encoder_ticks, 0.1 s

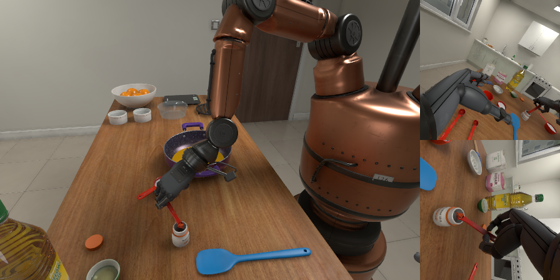R joints 25 60 2 94 24 -38 -69, 577 -374 99, 10 -45 -89, 99 0 12, 4, tips 14 26 91, 16 48 92, 5 37 56, -8 35 50. L joints 22 68 4 86 93 57 -81, 576 72 210, -5 -98 -18, -100 5 0, 81, tips 13 10 103, 18 -89 104, 3 -89 105, -11 -90 102. Torso joints 211. Camera 853 -67 501, -73 -48 -49, -56 83 2
2333,2735,2074,3118,2319,1618,1262,4,14,26,91,16,48,92,5,37,56,-8,35,50,2300,2822,2098,3027,3104,2694,1131,81,13,10,103,18,-89,104,3,-89,105,-11,-90,102,211

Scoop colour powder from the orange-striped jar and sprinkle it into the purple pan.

2377,2714,2105,3114,2278,1680,1301,0,14,29,89,16,44,90,5,37,56,-8,35,50,2300,2822,2098,3027,3104,2694,1131,81,13,10,103,18,-89,104,3,-89,105,-11,-90,102,211
